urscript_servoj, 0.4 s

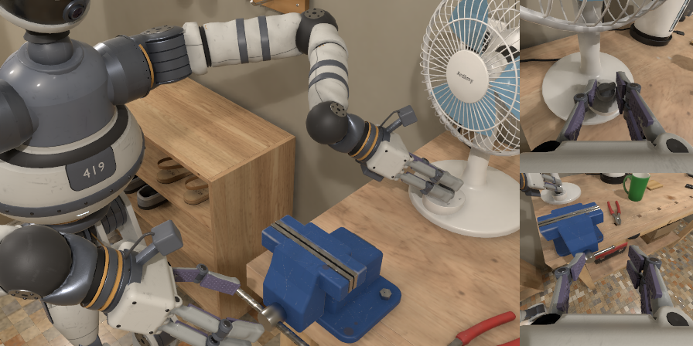R joints 120 42 78 86 128 41 -31, 544 -68 1015, 39 73 -57, 88 -47 0, 70. L joints 115 58 71 108 33 88 106, 532 411 945, 63 61 -48, 73 -67 11, 31. Torso joints 429. Camera 879 -339 1532, -59 55 -60, 68 73 0
servoj([2.0870, 0.7398, 1.3673, 1.5014, 2.2410, 0.7086, -0.5466]) # right
rq_move(107) # right
servoj([2.0010, 1.0037, 1.2457, 1.8835, 0.5767, 1.5413, 1.8574]) # left
rq_move(189) # left
set_torso([0.429])

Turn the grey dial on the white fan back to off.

servoj([1.9614, 0.7829, 1.2842, 1.6194, 0.7074, 1.7672, 1.9995]) # left
rq_move(202) # left
